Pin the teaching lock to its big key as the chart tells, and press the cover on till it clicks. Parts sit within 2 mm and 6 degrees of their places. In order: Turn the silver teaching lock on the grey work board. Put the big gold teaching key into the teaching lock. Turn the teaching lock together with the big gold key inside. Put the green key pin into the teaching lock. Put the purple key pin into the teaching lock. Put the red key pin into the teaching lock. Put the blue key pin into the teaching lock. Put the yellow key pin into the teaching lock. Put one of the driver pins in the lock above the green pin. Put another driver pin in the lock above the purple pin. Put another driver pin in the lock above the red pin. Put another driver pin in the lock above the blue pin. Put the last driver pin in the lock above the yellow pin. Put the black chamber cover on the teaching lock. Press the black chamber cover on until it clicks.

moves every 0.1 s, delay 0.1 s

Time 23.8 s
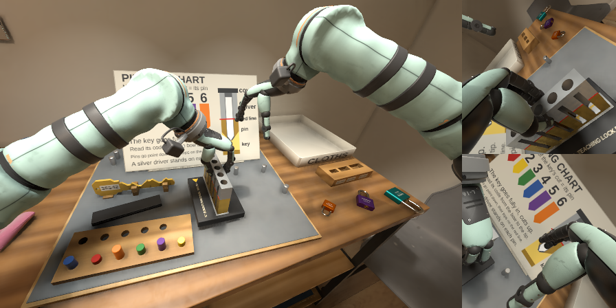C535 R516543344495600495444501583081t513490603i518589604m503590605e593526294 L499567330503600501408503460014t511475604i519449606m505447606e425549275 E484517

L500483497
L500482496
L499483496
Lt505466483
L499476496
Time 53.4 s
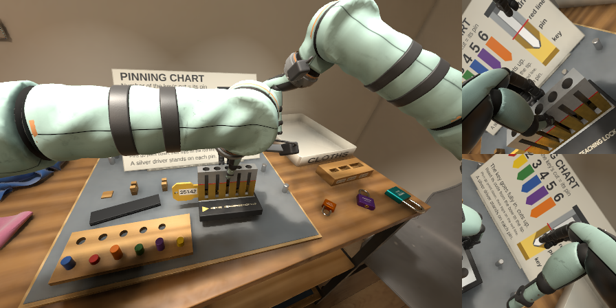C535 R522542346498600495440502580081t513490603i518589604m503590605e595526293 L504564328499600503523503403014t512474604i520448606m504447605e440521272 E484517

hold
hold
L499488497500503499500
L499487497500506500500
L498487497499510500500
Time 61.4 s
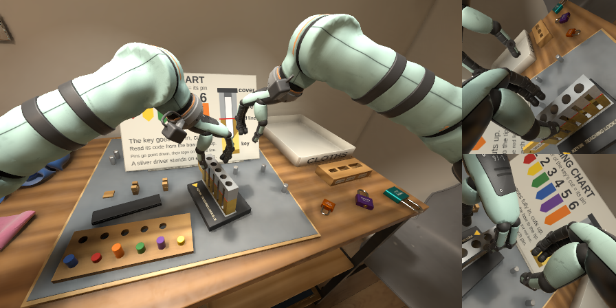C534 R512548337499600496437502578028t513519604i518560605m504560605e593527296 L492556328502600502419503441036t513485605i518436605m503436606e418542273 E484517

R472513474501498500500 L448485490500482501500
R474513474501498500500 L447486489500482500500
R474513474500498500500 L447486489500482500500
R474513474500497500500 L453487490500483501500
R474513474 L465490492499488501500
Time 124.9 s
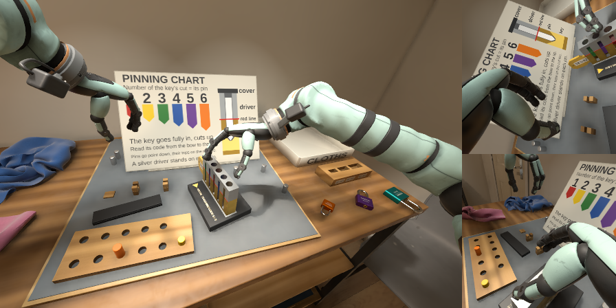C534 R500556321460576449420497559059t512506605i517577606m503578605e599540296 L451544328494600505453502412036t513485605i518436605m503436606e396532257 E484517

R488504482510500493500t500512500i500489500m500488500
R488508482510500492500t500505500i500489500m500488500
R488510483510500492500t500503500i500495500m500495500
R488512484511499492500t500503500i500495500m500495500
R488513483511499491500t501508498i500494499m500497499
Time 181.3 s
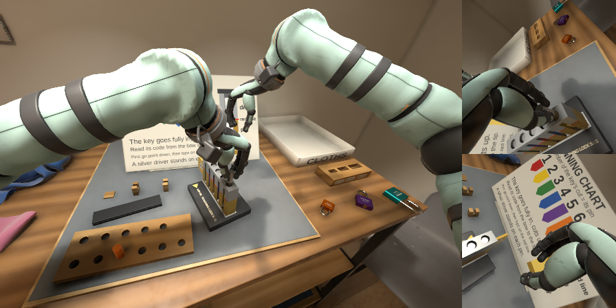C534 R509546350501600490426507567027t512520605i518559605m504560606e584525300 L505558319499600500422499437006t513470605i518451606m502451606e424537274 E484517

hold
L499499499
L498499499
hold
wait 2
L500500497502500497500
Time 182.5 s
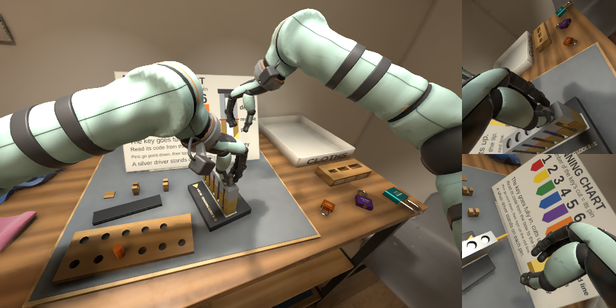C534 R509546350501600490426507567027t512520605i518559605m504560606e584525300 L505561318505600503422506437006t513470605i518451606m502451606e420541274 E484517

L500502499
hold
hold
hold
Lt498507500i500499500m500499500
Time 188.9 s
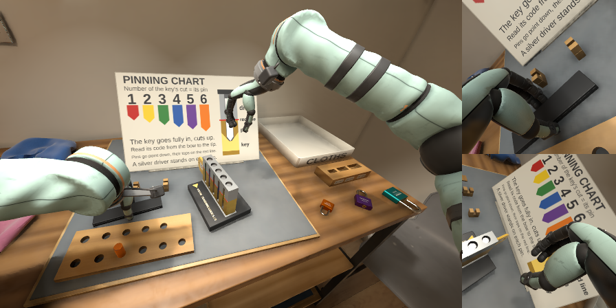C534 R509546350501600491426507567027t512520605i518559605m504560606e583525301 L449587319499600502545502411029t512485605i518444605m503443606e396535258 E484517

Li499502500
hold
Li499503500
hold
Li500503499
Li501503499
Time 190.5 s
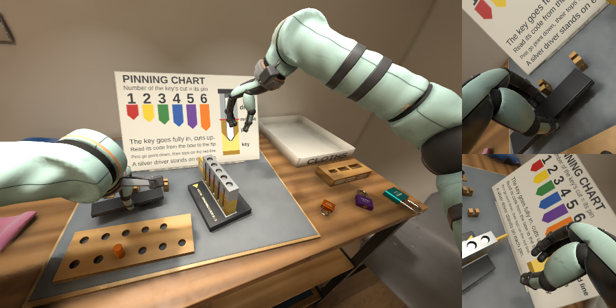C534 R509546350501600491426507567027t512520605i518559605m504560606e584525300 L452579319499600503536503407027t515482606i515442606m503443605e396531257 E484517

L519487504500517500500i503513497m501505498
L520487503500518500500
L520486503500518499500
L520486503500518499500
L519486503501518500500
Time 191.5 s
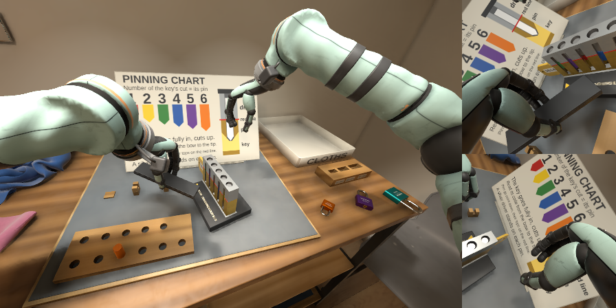C534 R509546350501600490426507567027t512520605i518559605m504560606e584525300 L474565324500600503468503405027t514486606i519447606m504446604e404534264 E484517

L520487503501518499500
L520487503501518499500
L520487503500518500500
L520490503500518500500
L521494503500518499500
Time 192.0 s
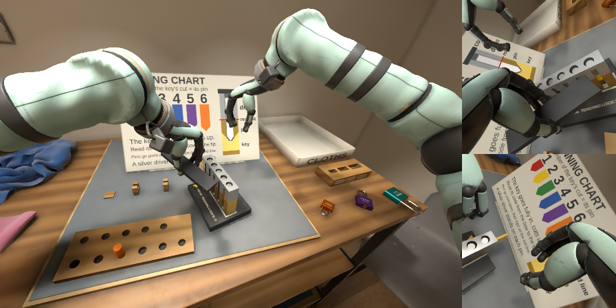C534 R509546350501600490426507567027t512520605i518559605m504560606e584525300 L486558327501600502437503422027t514486606i519447606m504446604e412536269 E484517

L522497504500518499500
L522498504501518500500
L519499503501515500500
L514502501500511500500
L508505500500506500500
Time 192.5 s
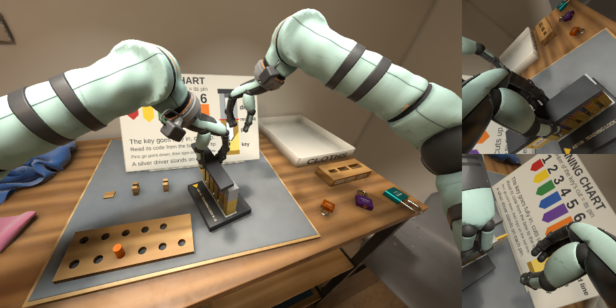C534 R509546350501600490426507567027t512520605i518559605m504560606e583525300 L497558329502600501416503446027t514486606i519447606m504446604e423539274 E484517

L502506499501502499500
L499504499
hold
hold
hold
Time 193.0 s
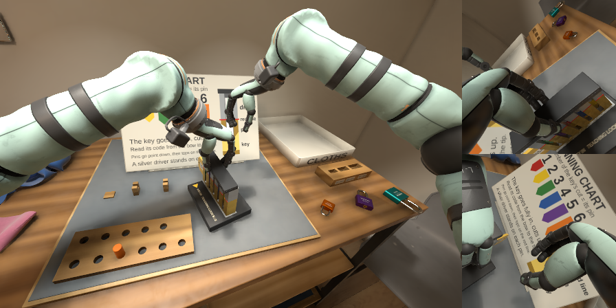C534 R509546350501600490426507567027t512520605i518559605m504560606e584525300 L499561330503600502414503449027t514486606i519447606m504446604e423541275 E484517

L500499499499500500500
L501499499498499500500
L502500500496499499500
L502500500495499499500
L502500500496499499500
L501499500498499499500
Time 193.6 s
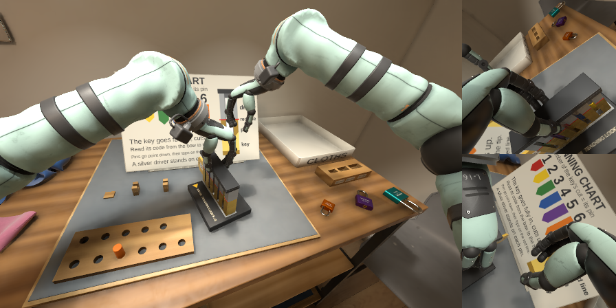C534 R509546350501600490426507567027t512520605i518559605m504560606e584525300 L500561330504600495415501448027t514486606i519447606m504446604e426541276 E484517

hold
hold
L500498498500500500500
hold
L499499499499500500500
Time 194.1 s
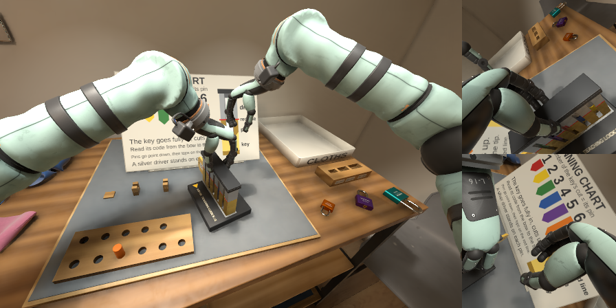C534 R509546350501600490426507567027t512520605i518559605m504560606e584525300 L500561330505600494415501447027t514486606i519447606m504446604e426541276 E484517

L499500499497499500500
L500500500496499500500
L500499500497500500500
L499500499
L499501499
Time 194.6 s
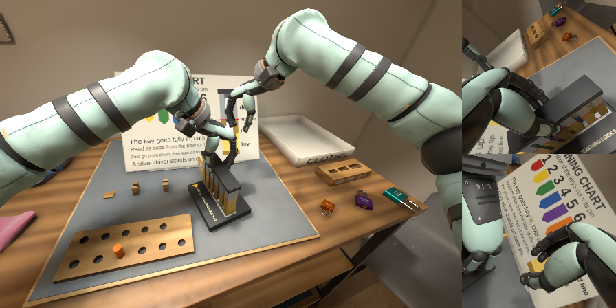C534 R509546350501600490426507567027t512520605i518559605m504560606e584525300 L500562330505599488415498447027t514486606i519447606m504446604e428541276 E484517

L499502498500500500500
L499502498
hold
hold
hold
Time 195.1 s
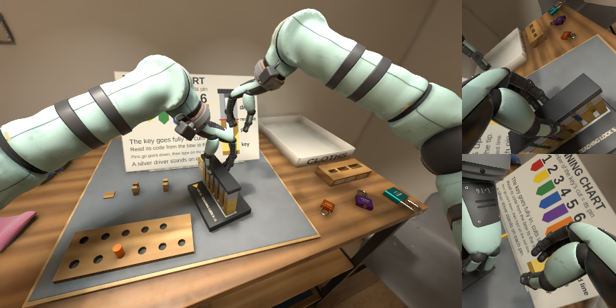C534 R509546350501600490426507567027t512520605i518559605m504560606e584525300 L500563330505599488415498447027t514486606i519447606m504446604e428542276 E484517

hold
hold
L499499498
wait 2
Lt501492499i499498499m499498501
L499498498t500497500i500499500m500499501
L499497498t500501500m500500499
L499495498t500502500i500501500m500500499
L498492497t500503500i500500499m500499500
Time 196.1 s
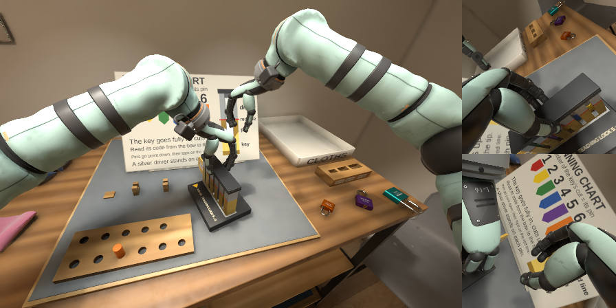C534 R509546350501600490426507567027t512520605i518559605m504560606e584525300 L500563330505599488415498447029t514486606i519445606m504444604e427542276 E484517

L497490496t500503500i500498500m500498500
L497492496t500504499i500494500m500494500
Lt499505499i500487500m500489501
Lt499501499i499490500m500491501
Lt499499499m500496500
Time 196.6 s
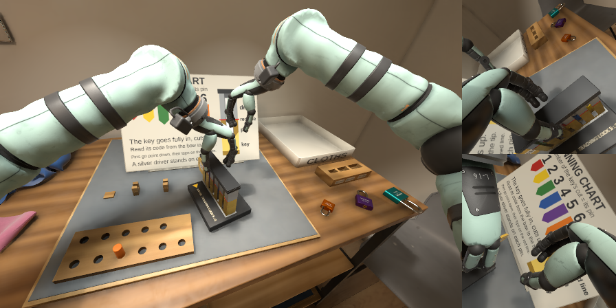C534 R509546350501600490426507567027t512520605i518559605m504560606e584525300 L499560329505599488415498447043t514492605i519435606m504435605e427540276 E484517

Lt499495499i499506499m500503500
Lt500493500i499506500
Lt500494500i499506500m500504501
Lt500495500i500505500m500504500
Lt500496500i500506500m500505500
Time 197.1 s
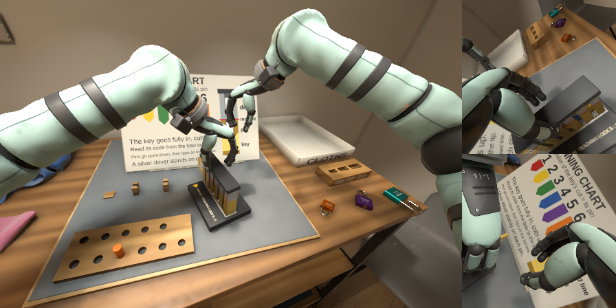C534 R509546350501600490426507567027t512520605i518559605m504560606e584525300 L499560329505599488415498447033t513485605i518439606m504437605e427540276 E484517

Lt500496500i500506500m500505500
Lt500496500i500506500m500505500
Lt500495500i500506500m500505500
Lt500495500i500506500m500505500
Lt500495500i500505500m500505500
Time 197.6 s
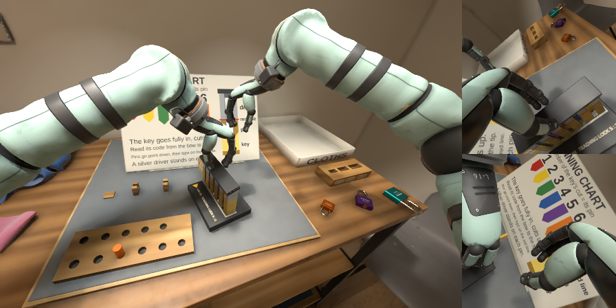C534 R509546350501600490426507567027t512520605i518559605m504560606e584525300 L499560329505599488415498447019t513478605i518449606m504445605e427540276 E484517

Lt500495500m500505500
Lt500495500m500505500
L500500498t499495500
L500502498t499498500i500501500m499500500
L499503499t500493498i500505498m500502499
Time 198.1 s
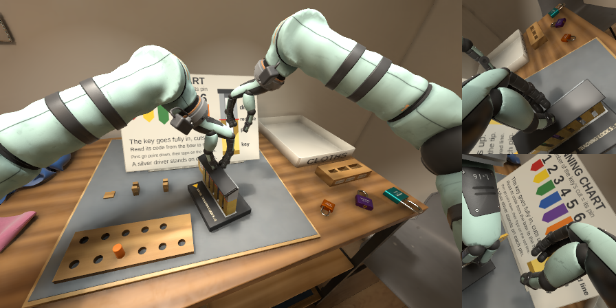C534 R509546350501600490426507567027t512520605i518559605m504560606e584525300 L499561329505599488415498447006t513471605i518453606m504452605e426541276 E484517

L499503499t500497500i500500499m500501500
L500505499t500498500i500501500
L500507499t501494498i499504499m500501499
L500509500t501493498i499506499m500502499
L500512501t501493498m500503499
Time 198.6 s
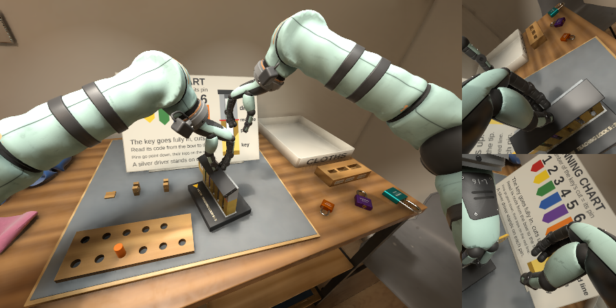C534 R509546350501600491426507567027t512520605i518559605m504560606e583525301 L499562330505599489415498447005t512470604i518454605m504452605e427541277 E484517

L500514501499500500500i500506498
R500500501 L500500501500500500500
L500500501500500500500
hold
Lt500492498
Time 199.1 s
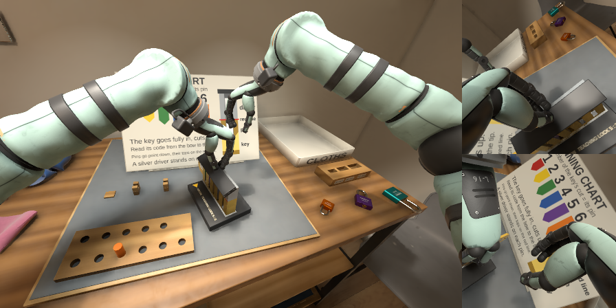C534 R509546350501600490426507567027t512520605i518559605m504560606e583525300 L499561330504599488415497447002t513470605i518456605m504454605e427541276 E484517

hold
hold
L499497499
L499493499t501494498i500503499
L500487499t500497499i500502500
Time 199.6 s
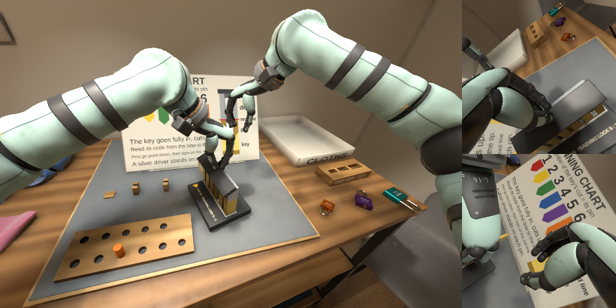C534 R509546350501600490426507567027t512520605i518559605m504560606e583525300 L499561330504599488415497447000t513466604i518457605m504455605e427540276 E484517

L500481498t500503501i500496501m500498501
L499475498500500500500
L499477498
L500488498i500498500
hold
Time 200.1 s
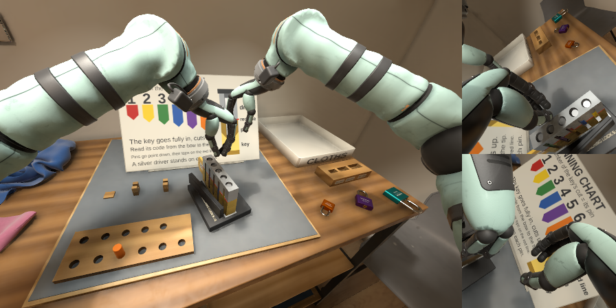C534 R509546350501600491426507567027t512520605i518559605m504560606e583525300 L499551330504599488415497447002t513468604i518454605m504453605e429534275 E484517

hold
R497498496500497499500t501501500i500499500m500499500 L494498491501498502500
R494498494501492498500 L489497482502495504500
R490498491501487498500 L482496470502491506500
R487499489500484497500 L476495461503488508500
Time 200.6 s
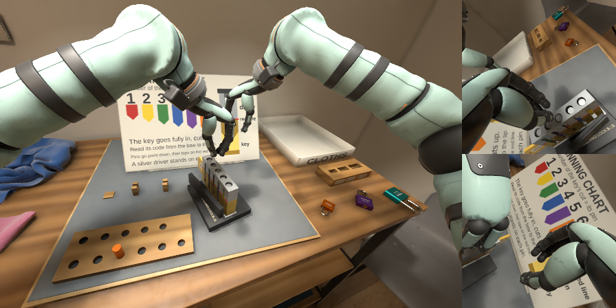C534 R507546349504600491421508561026t513520605i518558605m504559605e581525300 L496550324501600490419495442003t513469605i518453605m504453605e421532272 E484517

R486500488501482496500 L473496457503486510500
R486502488501481496500 L472496457503486510500
R488506489501481496500 L473495458503486510500
R489508490501482497500 L475495460503487510500
R490509491501482497500 L481496468501490508500
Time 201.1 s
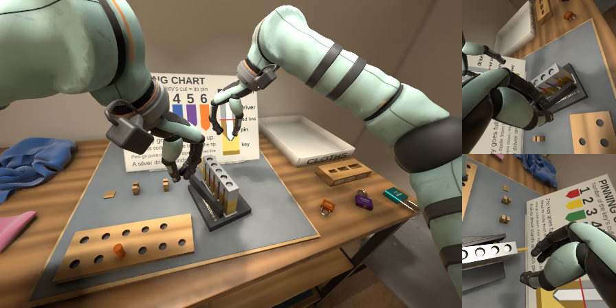C534 R501548343513599496405514530025t513521605i518558605m504559605e575528304 L481549302485599496438488422003t513469605i518453605m504453605e405518259 E484517

R490509491500481496500 L488497479500493506500
R489509491500481496500 L494498490500496503500
R489509490501482496500 L498498496
R490509490501482496500
R490509490501482496500
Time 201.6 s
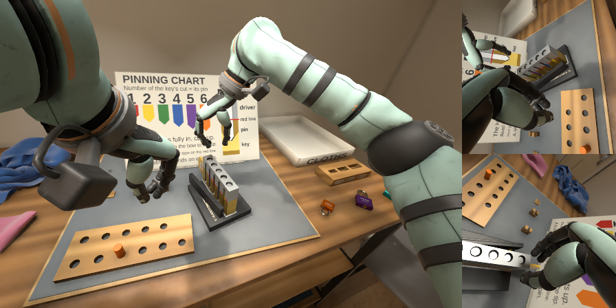C534 R495554339521598503402521495025t513521605i518558605m504559605e566531306 L476548295479598496447485417003t513469605i518453605m504453605e403514255 E484517

R490509489501482497500
R490509489501481497500
R490509490501481496500
R490509490501482496500
R490509490501482496500
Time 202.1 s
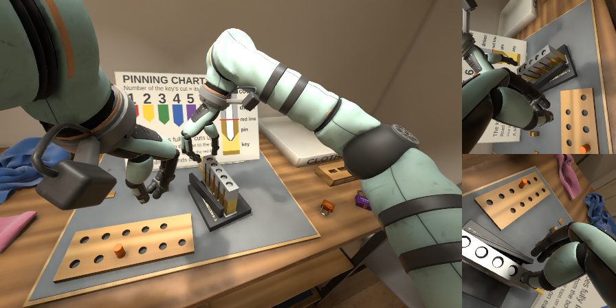C534 R490560334525596513412528461025t513521605i518558605m504559605e558534307 L476548295479598496447485417003t513469605i518453605m504453605e403514255 E484517

R491508490500483496500
R493506492500486497500
R495504495501491498500
R498501497501496499500
R500499498
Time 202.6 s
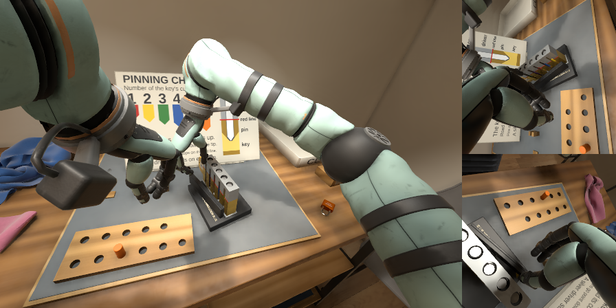C534 R485564331526594520427533441025t513521605i518558605m504559605e552535307 L476548294479598496447485417003t513469605i518453605m504453605e403514255 E484517

hold
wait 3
R501499499 L501499500
R502499499
L501498499
hold
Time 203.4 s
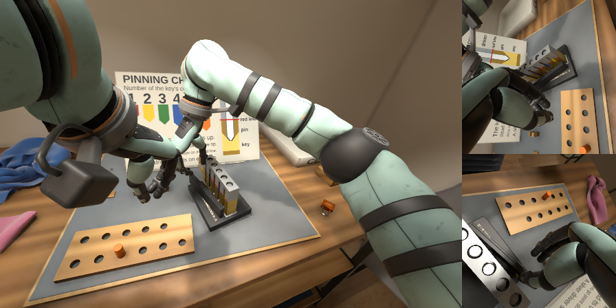C534 R486564331526594521427533441025t513521605i518558605m504559605e552535307 L476548295479598496447485417003t513469605i518453605m504453605e403514255 E484517

hold
R500502499
R500506499
R501509498
R501511498500499501500
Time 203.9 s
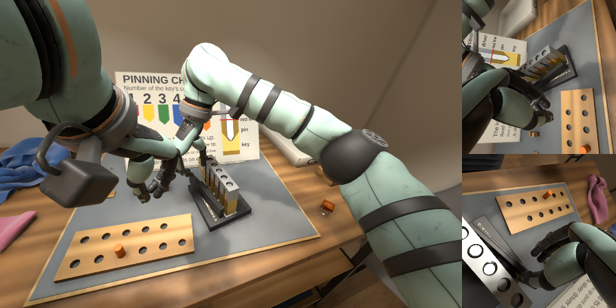C534 R486567331526594521427533441025t513521605i518558605m504559605e553537307 L476548295479598496447485417003t513469605i518453605m504453605e403514255 E484517

R501512499
R500512499
R500513499
R500513499
R501511499
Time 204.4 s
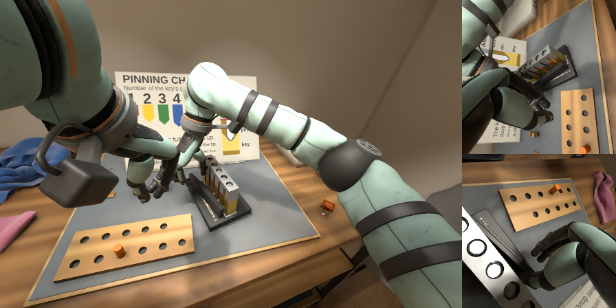C534 R486574331525595521427532440025t513521605i518558605m504559605e554543308 L476548295479598496447485417003t513469605i518453605m504453605e403514255 E484517

R501508498
R501506499
R500503499
hold
hold
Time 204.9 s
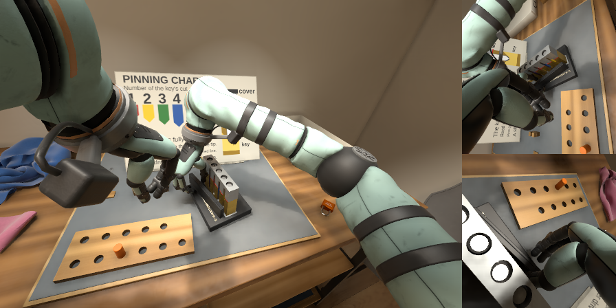C534 R486579331525595521427532440025t513521605i518558605m504559605e554545308 L476548295479598496447485417003t513469605i518453605m504453605e403514255 E484517

R501499499
hold
Rt500504500i500497500m500497500
Rt500507500i500495500m500495500
Ri500495500m500494500
Rt500507500i500494500m500494500
Rt500506500i500494500m500494500
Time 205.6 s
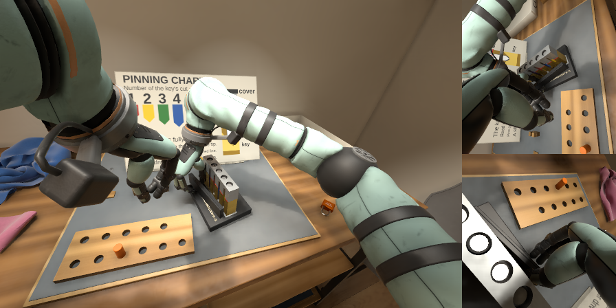C534 R486579331525595521427532440014t513527605i518553606m504553606e554545308 L476548295479598496447485417003t513469605i518453605m504453605e403514255 E484517

Rt500506500i500494500m500494500
Rt500507500i500494500m500494500
Rt500506499i500493499m500494499
Rt500504499i500497499m500499499
Rt500509496i499495497m500498498
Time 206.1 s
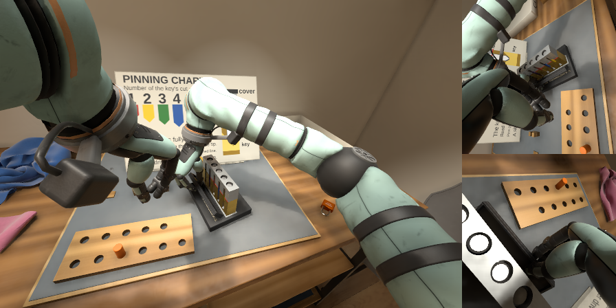C534 R486579331525595521427532440002t513532606i518547606m504546606e554545308 L476548295479598496447485417003t513469605i518453605m504453605e403514255 E484517

Rt501514495i499492497m500497498
Rt501516494i499490496m500495498
Rt501514494
hold
Rm500494497
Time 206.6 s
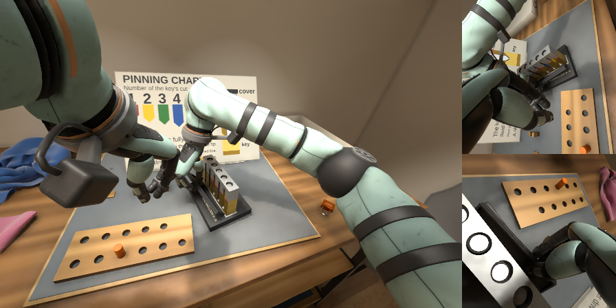C534 R486579331525595521427532440000t513535604i518547606m504547606e554545308 L476548295479598496447485417003t513469605i518453605m504453605e403514255 E484517

hold
hold
R499497498
R498496497
R497494496
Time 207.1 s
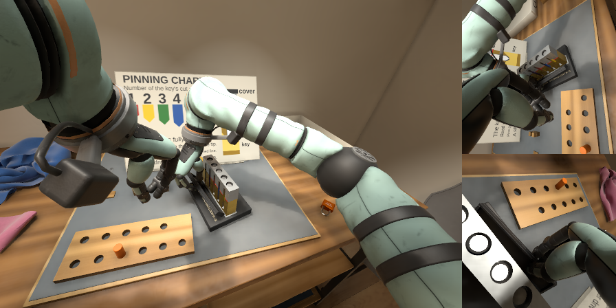C534 R485578331525595521427532440000t513534604i518547606m503546605e554545308 L476548295479598496447485417003t513469605i518453605m504453605e403514255 E484517

R496492496
R495487496
R496481496
R496477496
R497475496500501500500
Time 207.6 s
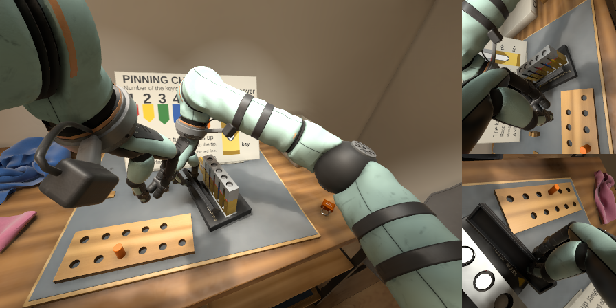C534 R483572329525595521427532440000t513534604i518547606m503546605e551540308 L476548295479598496447485417003t513469605i518453605m504453605e404514255 E484517

R501473497499503502500
R506471498499505505500
R513470499499508509500 L501499499
R520471499498512512500
R527478500497513513500
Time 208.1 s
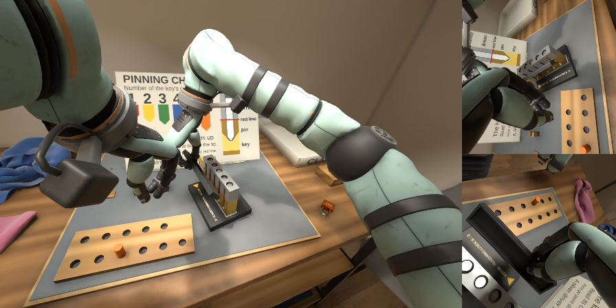C534 R486557328517597517418523448000t513534604i518547606m503546605e560534307 L476548295479598496447485417003t513469605i518453605m504453605e404514255 E484517

R532487500497513513500
R536494500498514512500
R537497500498513513500e551512489
R538499500497513513500
R538499500497513513500
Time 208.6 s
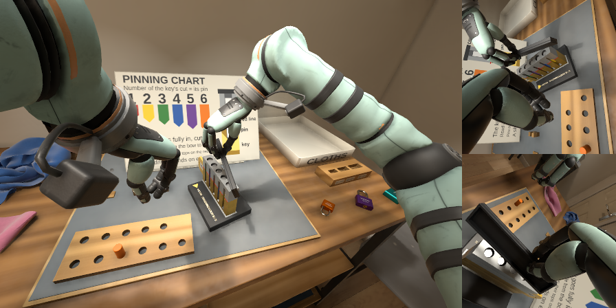C534 R503552329495599512404499471000t513534604i518547605m503546605e588540302 L476549295479598496447485417003t513469605i518453605m504453605e403514255 E484517

R537500500497513513500
R536501500497513513500
R531508500497513512500
R524517499497513512500
R518526499497513513500
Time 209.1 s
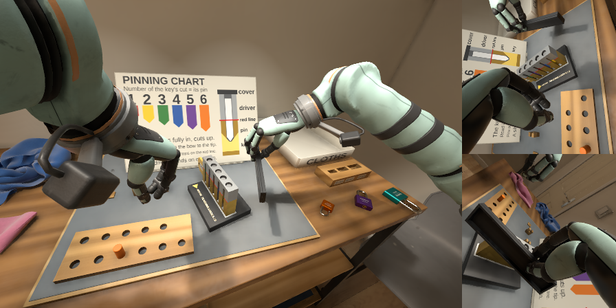C534 R522555329473596511404474497000t513534604i518547605m503546605e612546286 L476549295479598496447485417003t513469605i518453605m504453605e403515255 E484517

R514531499497513513500
R512533499498513513500e521505473
R511533499498512512500
R508529498498509509500
R505524498499506506500
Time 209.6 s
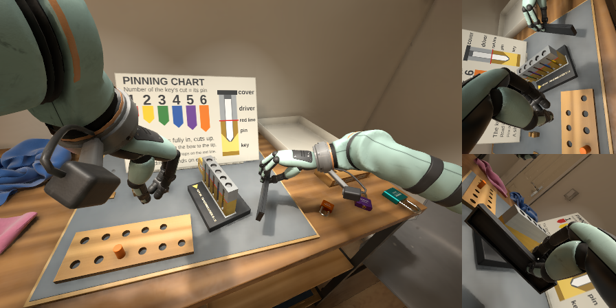C534 R528573330454588516415452520000t513534604i518547605m503546605e624550272 L476549295479598496447485417003t513469605i518453605m504453605e403515256 E484517

R502517499t502513495i499490496
R500510499
R499504498
hold
hold
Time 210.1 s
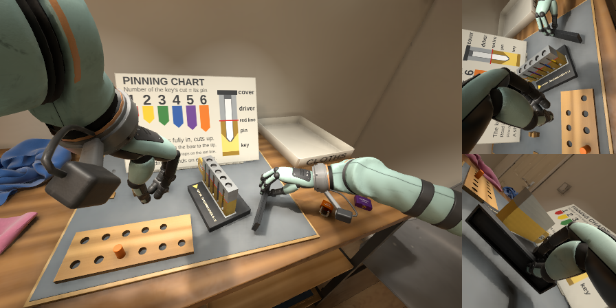C534 R529581330452586517417449524000t513534604i517547605m503546605e625553270 L476549295479598496447485417003t513469605i518453605m504453605e403515255 E484517

R500498499
hold
R500500499
R500502499
R500504498
R500506498
